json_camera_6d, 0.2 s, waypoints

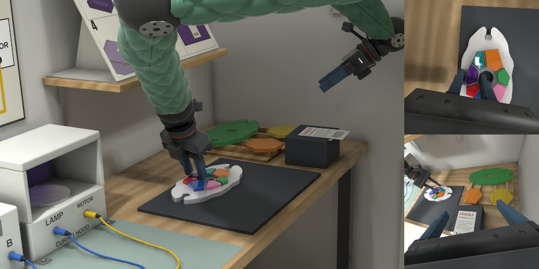R 315 -130 1735, -78 58 23, 15 -18 97, 110. L -16 87 1588, 22 75 62, 77 25 -58, 33. Camera 578, -4 -96 -29
{"right": {"position": [0.315, -0.130, 1.735], "rotation": [-0.609, -0.791, -0.052, 0.153, -0.182, 0.971], "gripper": 0.110}, "left": {"position": [-0.016, 0.087, 1.588], "rotation": [0.593, -0.612, 0.523, 0.774, 0.253, -0.581], "gripper": 0.033}}

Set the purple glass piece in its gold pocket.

{"right": {"position": [0.315, -0.130, 1.735], "rotation": [-0.609, -0.792, -0.053, 0.153, -0.182, 0.971], "gripper": 0.110}, "left": {"position": [-0.012, 0.066, 1.577], "rotation": [0.637, -0.569, 0.520, 0.764, 0.376, -0.525], "gripper": 0.046}}
